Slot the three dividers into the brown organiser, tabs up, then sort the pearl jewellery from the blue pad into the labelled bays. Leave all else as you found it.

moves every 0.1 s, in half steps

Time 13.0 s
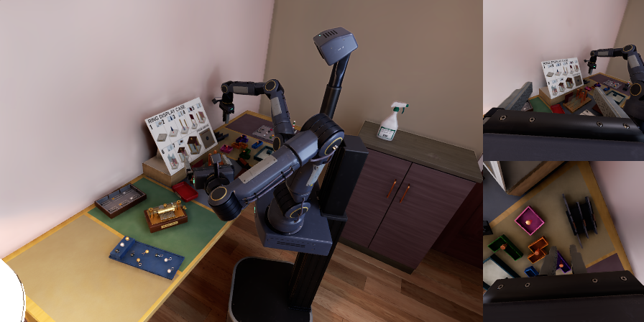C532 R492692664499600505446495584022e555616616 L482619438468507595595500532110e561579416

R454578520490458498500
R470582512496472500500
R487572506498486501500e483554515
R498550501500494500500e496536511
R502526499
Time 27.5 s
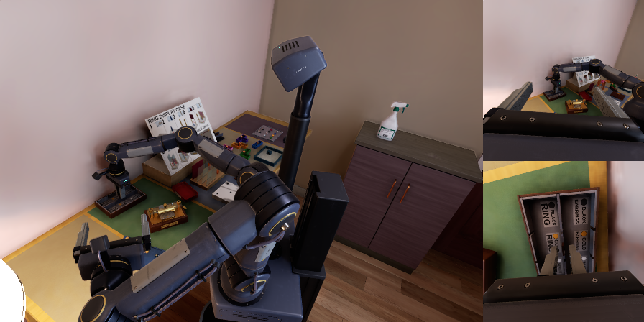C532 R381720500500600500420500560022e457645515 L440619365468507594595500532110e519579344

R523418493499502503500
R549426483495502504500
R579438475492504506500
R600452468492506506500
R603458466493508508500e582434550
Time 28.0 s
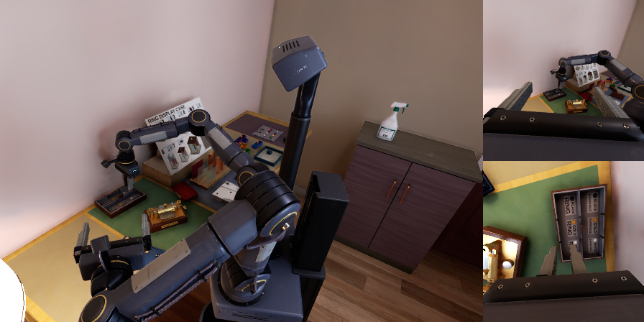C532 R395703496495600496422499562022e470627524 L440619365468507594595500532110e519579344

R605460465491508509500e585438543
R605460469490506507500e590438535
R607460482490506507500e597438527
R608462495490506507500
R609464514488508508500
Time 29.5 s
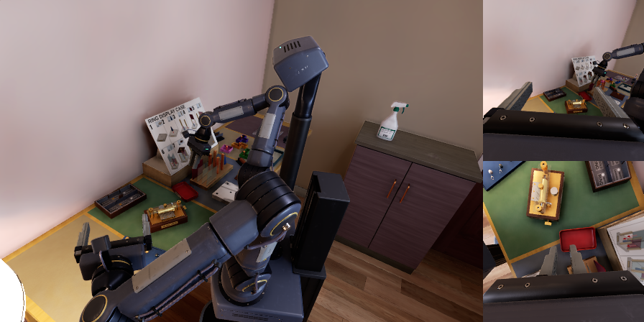C532 R461683518475594477433500574022e548597526 L440619365468507594595500532110e519579344

hold
hold
R502500499
hold
B500499500
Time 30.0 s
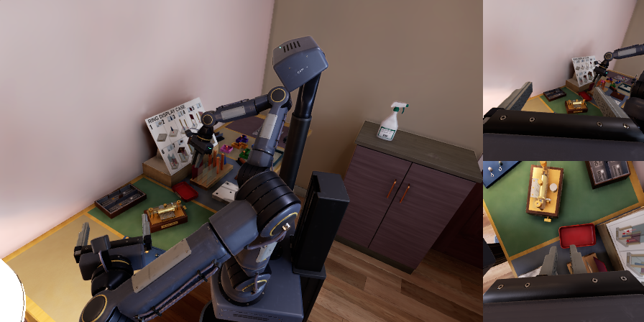C532 R463683520475594477433500574022e549597526 L440619365468507594595500532110e519579344

B498495500
B494488500
B490480501
B487471501
B483463501
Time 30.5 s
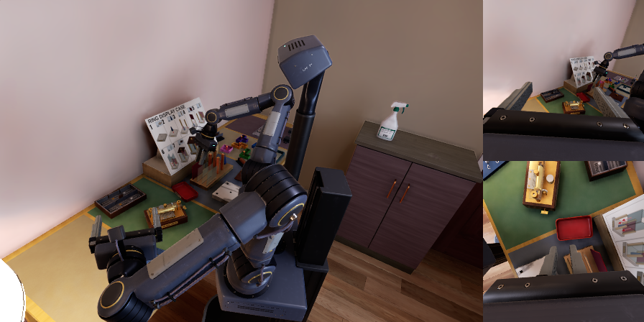C532 R468683528475594477433500574022e553597533 L445619373468507594595500532110e523579351

B480456500
B477451501
B475445501
B473441501
B471438501
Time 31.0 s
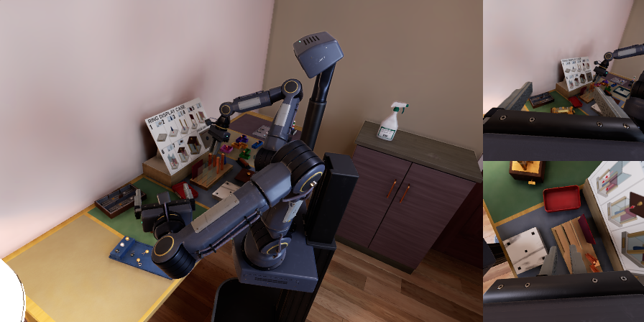C532 R482683554475594477433500574022e567597558 L460619399467507594595500533110e538579375

B469433501
B470434501
B470433501
B469434501
B469435501
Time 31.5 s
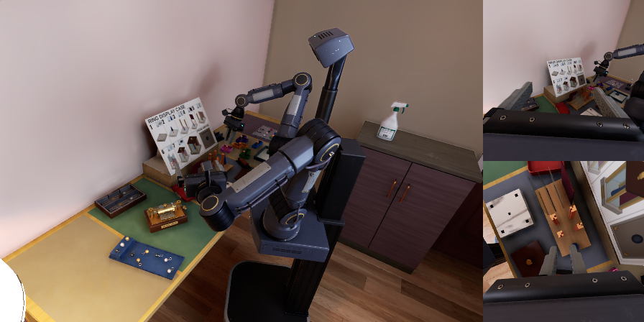C532 R500683587475594477433500574022e585597591 L479619432467507594594500533110e557579408

B471438501
B474441501
B476448501
B478453501
B481459501
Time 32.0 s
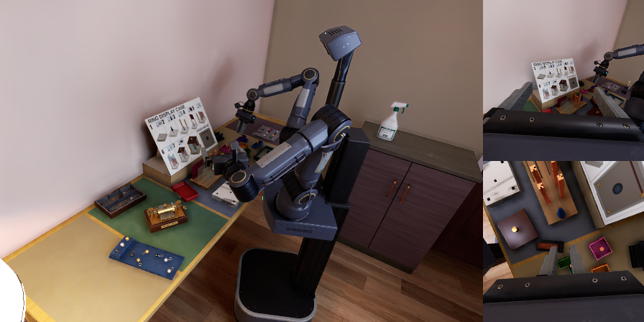C532 R515683613475594477432500574022e601597619 L494619459467507594594500533110e573579436

B485467501
B488475501
B493484500
B497492500
hold
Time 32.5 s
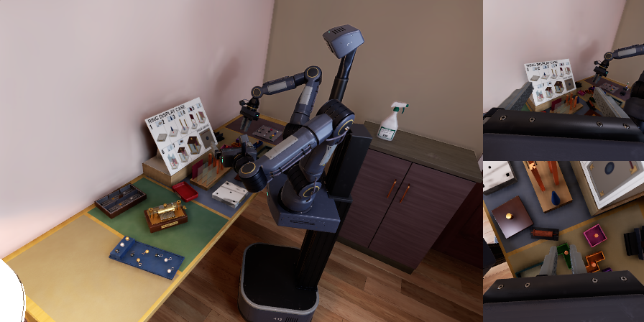C532 R520683622475594477432500573022e606597630 L499619468466507594594500534110e579579447

hold
hold
hold
R500504518500498500500
R494510538
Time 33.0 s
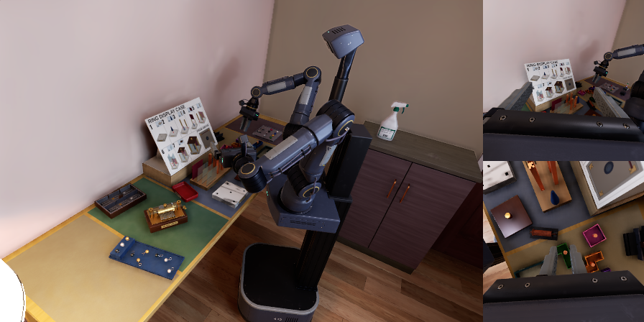C532 R520683623475594477432500573022e606598630 L499619467466507594594500534110e579579447

R486516564500496500500
R479520581500494500500
R469524593500494500500
R461526594500494500500
R452526590501494502500
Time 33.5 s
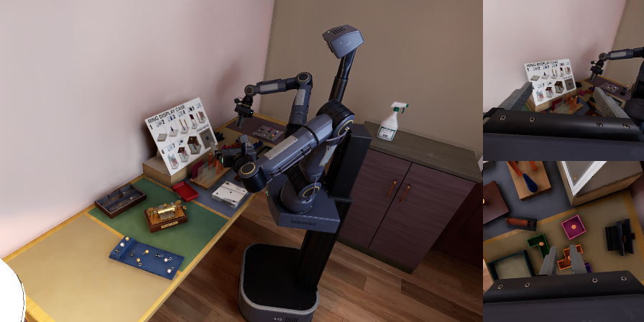C532 R512690646477594475428501569022e600609643 L499619467466507594594500534110e579579447

R445526584
R438526579503496501500e438568546
R431524573e428568539
R426524569502498499500e419566530
R423524566501498502500
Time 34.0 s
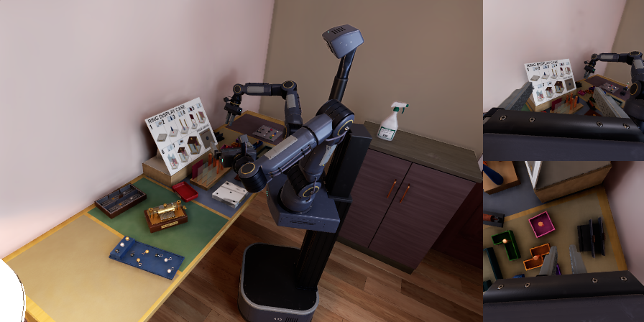C532 R495697665478594474426501567022e583627653 L499619468466507594594500534110e579579447

R422528564501498502500
R428534559501498502500
R446550544
R468562526
R486556513503500501500
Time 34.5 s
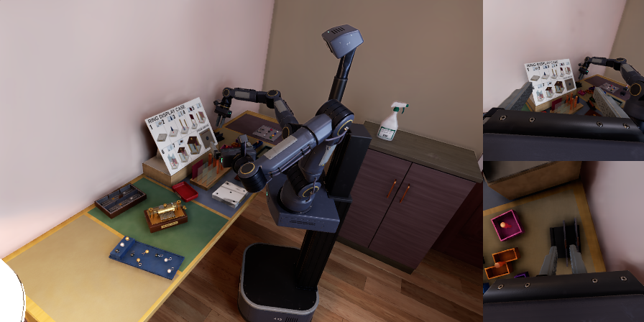C532 R481710677478594473425501566022e563643655 L499619468466507594594500534110e579579447

R495540504
R500520500
hold
hold
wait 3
R501494497
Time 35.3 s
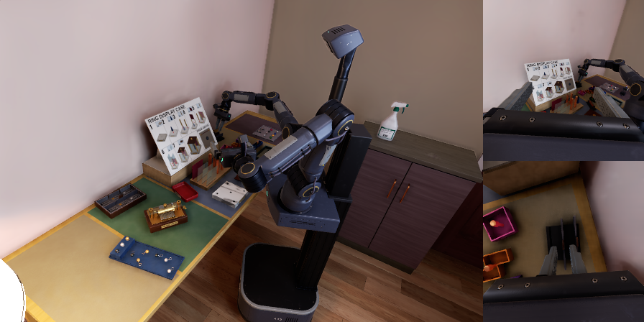C532 R480714677478594474425500566022e561646655 L499619468466507594594500534110e579579447

hold
hold
hold
R500512496
R498526492
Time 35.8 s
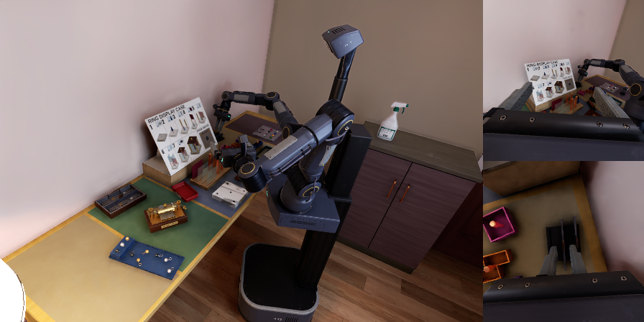C532 R480715676478594474425500566022e561646655 L499619468466507594594500534110e579579447

R497534490500498500500e495524503
R497530493e498524501
R499526494
R500520496
R501512497
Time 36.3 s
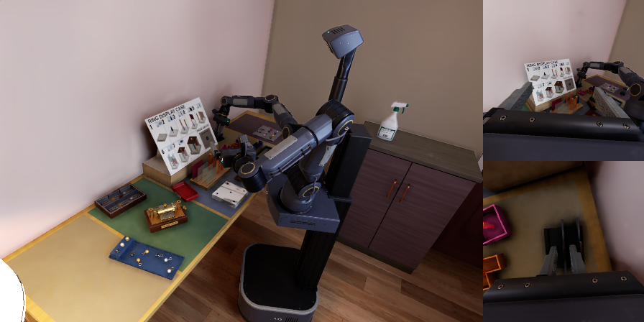C532 R479722675478594474424500565022e561651655 L499619468466507594594500534110e579579447

hold
R502498499
R502498499500500500478
hold
hold
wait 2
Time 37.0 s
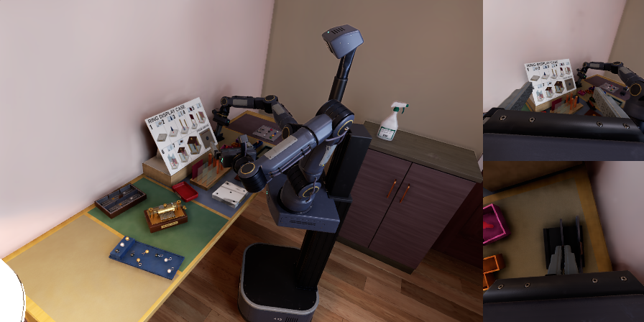C532 R479723675478594474424500565004e560651655 L499619468466507594594500534110e579579447

hold
hold
hold
R502478499
R504456498
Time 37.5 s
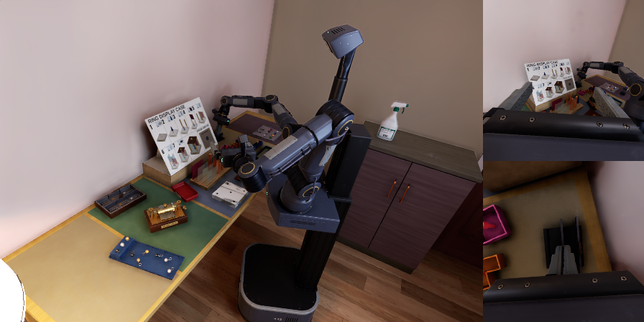C532 R479720675478594474424500565003e560650655 L499619468466507594594500534110e579579447

R506432495
R515420486500504500500
R534422468500510500500
R555434449500514500500e582428500
R573448434502518499500e597422493
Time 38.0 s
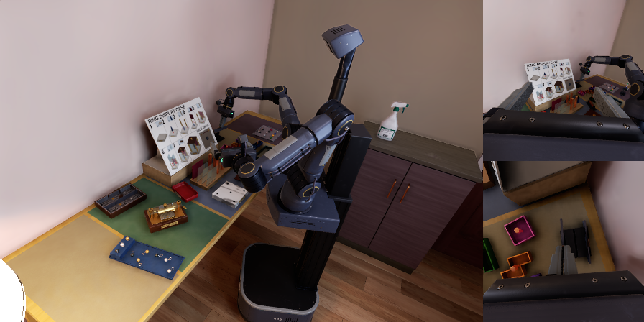C532 R487703668476594477429500571003e571635655 L499619468467507594594500534110e579579447

R582456425501522497500
R584460420499524498500
R584462420499524498500
R577462416500526500500
R568462410498526501500e560410431
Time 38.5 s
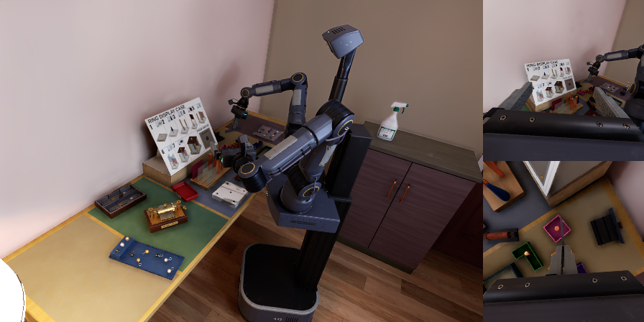C532 R507693648472595484447499584003e593611645 L499619468467507594594500534110e579579447

R551462402498528501500e541414425
R534462395498528501500
R513466389498530501500
R497470388498530501500
R483472391498528501500
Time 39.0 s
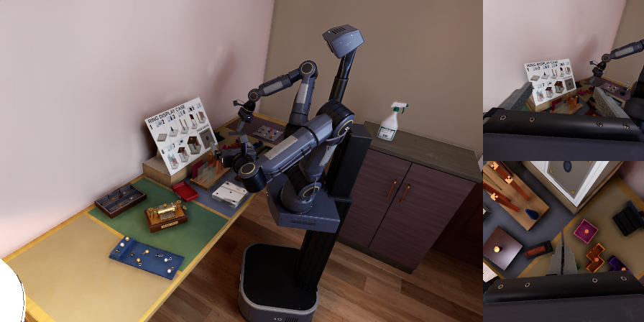C532 R512685621468594491470499595003e597589623 L499619467466507594594500534110e579579447

R478476399499526503500e472454427
R482482425499520503500e486480462
R490488452498512501500e497496488
R496492478498506501500e501502502
R498496492
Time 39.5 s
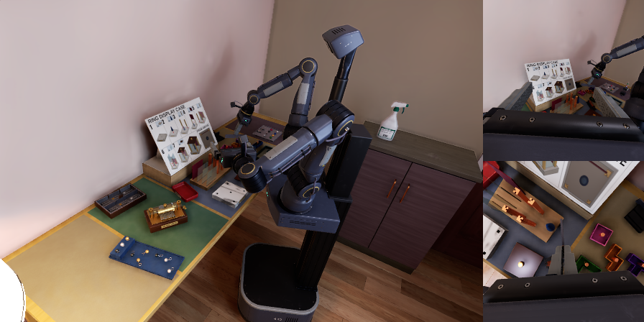C532 R509682606467594494483500598003e593583612 L499619467466507594594500534110e579579447

hold
hold
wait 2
R501500502
R502500504
hold
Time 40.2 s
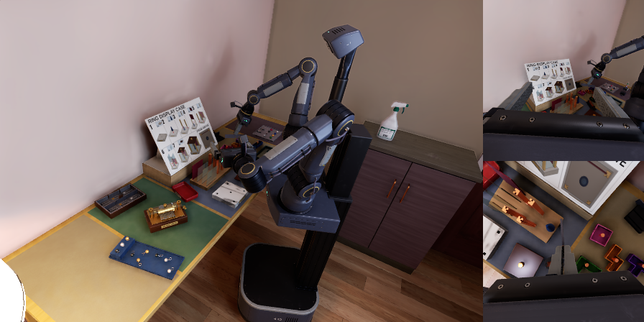C532 R508682606467594494483500599003e593583612 L499619467466507594594500534110e579579447

hold
hold
B500501500
B503506500
B507515500
B513526500
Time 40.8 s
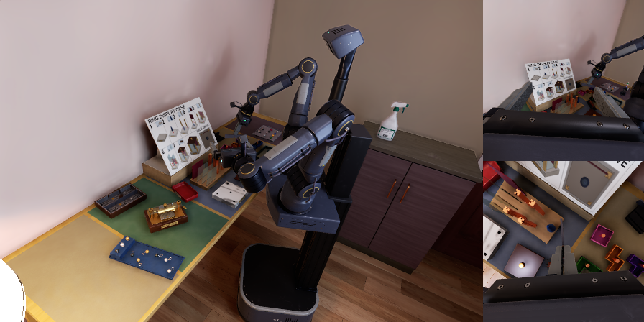C532 R508682605466594494483500599003e592583610 L498619466466507594594501534110e578579445

R497498495 B517537500
B521546499
B525553499
B528558499
B529562500
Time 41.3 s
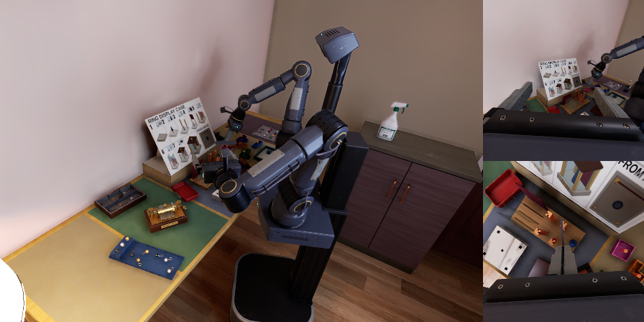C532 R494682582466594494483500599003e579583587 L485619443467507594594500534110e564579422

B529564500
B529562500
B527557499
B525552499
B521546499
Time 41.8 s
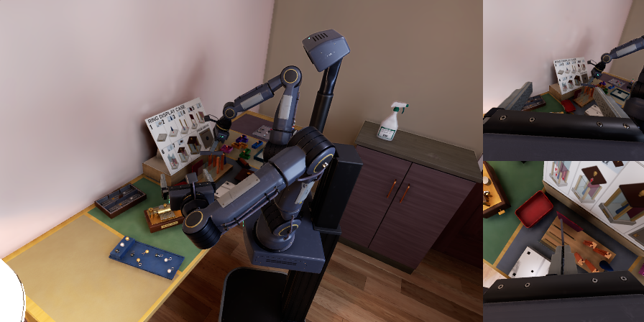C532 R479682555467594495483500599003e562583558 L469619416467507594594500533110e548579393

B516536500
B511525500
B507514500
hold
hold
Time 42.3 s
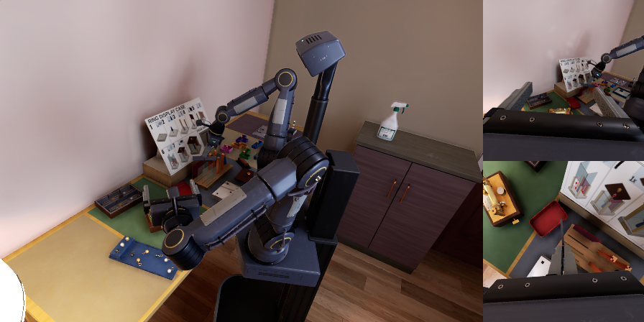C532 R471682541467594495483500599003e556583547 L462619402467507594594500533110e542579382

hold
hold
hold
hold
hold
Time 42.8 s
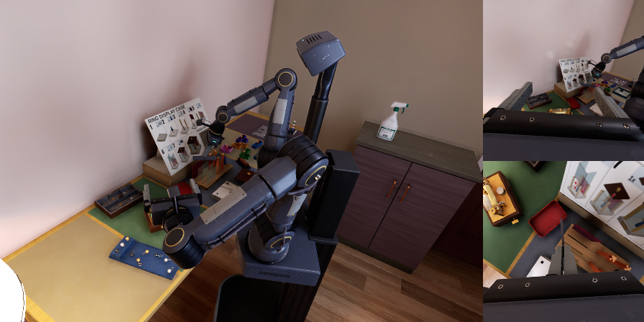C532 R472682542467594495483500599003e556583547 L462619402467507594594500533110e541579382

hold
Re503506512
Re507512523
R501500497e505514524
R495500489500502500500e490500503
